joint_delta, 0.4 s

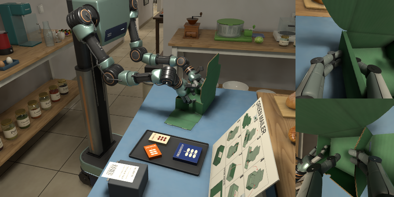R joints 26 -2 78 37 -80 92, 632 -80 80, 35 62 -71, 12 -78 -62, 21, tips 0 -19 146, 12 17 146, -12 20 147. L joints 11 -8 83 20 -43 68, 657 102 34, 77 -34 -54, -28 -94 19, 9, tips 0 13 144, 12 -13 147, -12 -12 145. Torso joints 764. Base. Camera 978 -1244 734, -41 77 -48, 89 46 -3

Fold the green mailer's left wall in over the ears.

R502501504501491507508t500500500i500515503m500501500 L535492515445382560521t500513501i500489499m500490501 B500500500
